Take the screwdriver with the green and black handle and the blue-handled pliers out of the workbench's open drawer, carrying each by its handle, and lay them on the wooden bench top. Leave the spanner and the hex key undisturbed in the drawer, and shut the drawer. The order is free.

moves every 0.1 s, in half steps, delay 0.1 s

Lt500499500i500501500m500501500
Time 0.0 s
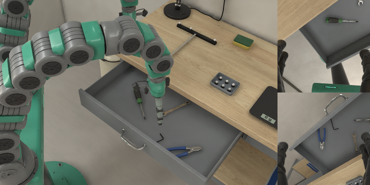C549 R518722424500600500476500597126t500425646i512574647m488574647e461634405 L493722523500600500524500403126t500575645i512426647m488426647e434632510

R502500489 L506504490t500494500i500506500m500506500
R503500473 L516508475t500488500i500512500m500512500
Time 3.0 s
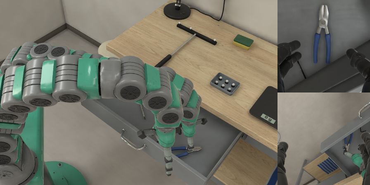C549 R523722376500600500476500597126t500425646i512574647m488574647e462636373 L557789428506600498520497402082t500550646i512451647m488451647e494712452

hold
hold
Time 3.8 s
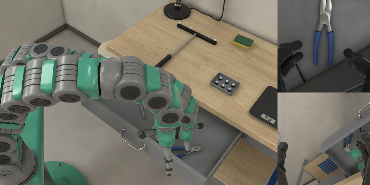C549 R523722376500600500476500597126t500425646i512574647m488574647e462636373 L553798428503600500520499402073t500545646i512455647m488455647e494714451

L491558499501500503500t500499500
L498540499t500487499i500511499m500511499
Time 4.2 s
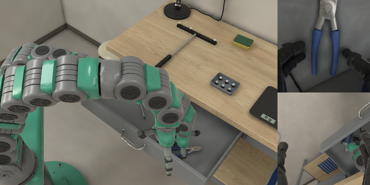C549 R523722376500600500476500597126t500425646i512574647m488574647e462636373 L551809428500600500520500402060t500539645i512462647m488462647e495721450

L500504500t500504500i500497500m500498500
Lt500495500i500505500m500505500
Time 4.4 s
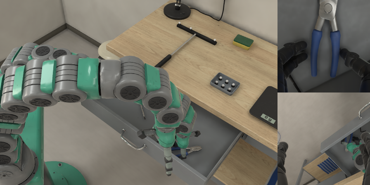C549 R523722376500600500476500597126t500425646i512574647m488574647e462636373 L552809427500600501520501402055t500536645i512464646m488464646e495722450

Lt500501500i500505500m500505500
hold
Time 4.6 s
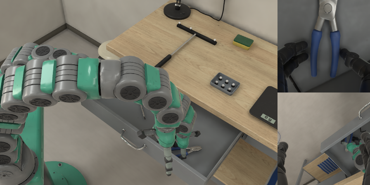C549 R523722376500600500476500597126t500425646i512574647m488574647e462636373 L551809427500600500520500402055t500537645i512464646m488465646e495722450

Li500505500m500505500
Li500505500m500504500
Lm500504500
Li500505500m500505500
hold
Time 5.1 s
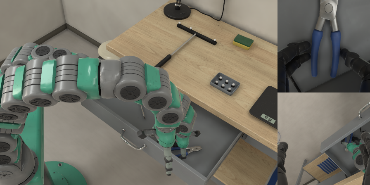C549 R523722376500600500476500597126t500425646i512574647m488574647e462636373 L551809428500600501520501402051t500538645i512470646m488469646e495722450

Li500505500m500499500
Lm500499500
Lt500494499m500504499
Lt500482496i500513497m500514497
Lt500471492i500521494m500522494
Lt500470491i500523493m500524494
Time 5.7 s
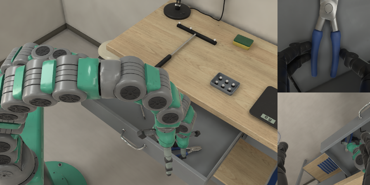C549 R523722376500600500476500597126t500425646i512574647m488574647e462636373 L551809428500600501520501402046t500534645i512472646m488470646e495722450

Lt500470491i500524493m500525493
Lt500470490i500524492
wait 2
L500486500
L500462500
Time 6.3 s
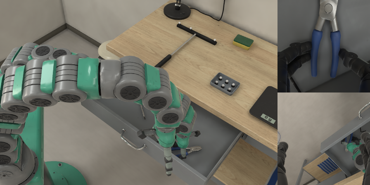C549 R523722376500600500476500597126t500425646i512574647m488574647e462636373 L551809428500600501520501402045t500534645i512473646m488471646e495722450

L502430504
L504406512
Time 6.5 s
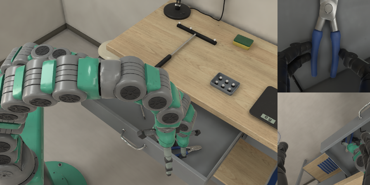C549 R523722376500600500476500597126t500425646i512574647m488574647e462636373 L551806428500600500520500402045t500534645i512473646m488471646e494720450

L504398528
L505400541500500500500
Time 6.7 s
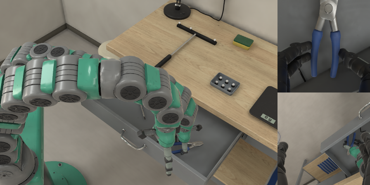C549 R523722376500600500476500597126t500425646i512574647m488574647e462636373 L552796429501600500520500402045t500534645i512473646m488471646e494713451

L509400550499500497500
L509400553499500497500
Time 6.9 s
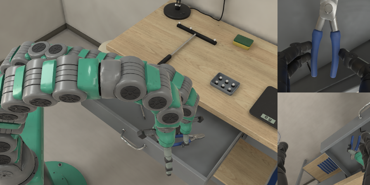C549 R523722376500600500476500597126t500425646i512574647m488574647e462636373 L552786433501600500520500402045t500534645i512473646m488471646e493706454

L508406555499500497500
L509410550499500494500
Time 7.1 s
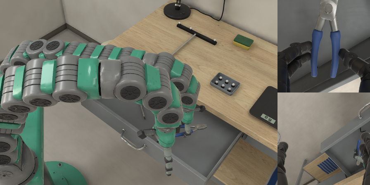C549 R523722376500600500476500597126t500425646i512574647m488574647e462636373 L553775438502600500520499402045t500534645i512473646m488471646e492698458

L508430540499500494500
L506454525500500496500
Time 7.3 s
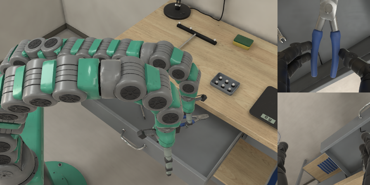C549 R523722376500600500476500597126t500425646i512574647m488574647e462636373 L554765444505600499520498402045t500534645i512473646m488471646e490691461

L503476511499500497500
L501490503
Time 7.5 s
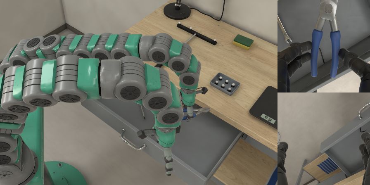C549 R523722376500600500476500597126t500425646i512574647m488574647e462636373 L555760447506600499520498402045t500534645i512473646m488471646e490688464

hold
hold
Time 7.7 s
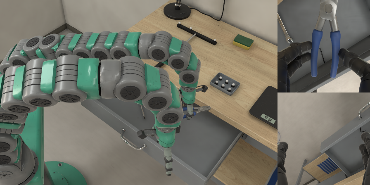C549 R523722376500600500476500597126t500425646i512574647m488574647e462636373 L555759447507600498520497402045t500534645i512473646m488471646e489687464

L500490519502508501500
L502484542502516501500
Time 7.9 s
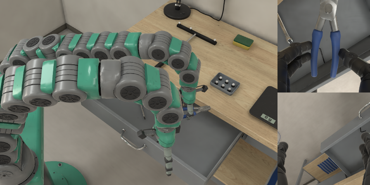C549 R523722376500600500476500597126t500425646i512574647m488574647e462636373 L555759447506600498520497402045t500534645i512473646m488471646e489687464

L501482569502524501500e499484554
L500482590502532501500
